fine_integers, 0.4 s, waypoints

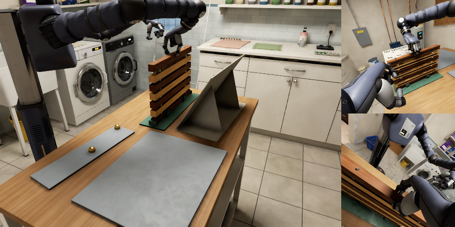R 536 -290 282, -2 0 -100, -64 77 1, 22, tips 15 29 124, 23 66 125, 6 66 125, -10 42 56, -21 38 54. L 557 -23 304, -25 -45 -85, -56 79 -25, 19, tips 17 -23 107, 17 -71 108, 6 -44 74, -10 -40 66, -22 -39 59. Base. Camera 43 -1296 550, 38 80 -46, 90 -43 -1
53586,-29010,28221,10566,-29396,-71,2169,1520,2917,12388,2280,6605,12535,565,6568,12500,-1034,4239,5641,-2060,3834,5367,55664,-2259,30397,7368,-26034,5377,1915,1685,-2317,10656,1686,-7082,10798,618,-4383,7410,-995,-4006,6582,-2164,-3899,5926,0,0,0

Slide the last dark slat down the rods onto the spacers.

53629,-28963,27609,10568,-29406,-61,704,1820,5618,11288,2080,5205,12035,565,5168,11900,-1064,4268,5571,-2060,3834,5467,55634,-2244,30411,7368,-26036,5379,1927,1678,-2337,10656,1683,-7087,10793,620,-4404,7405,-999,-4035,6530,-2145,-3901,5934,-2,0,3
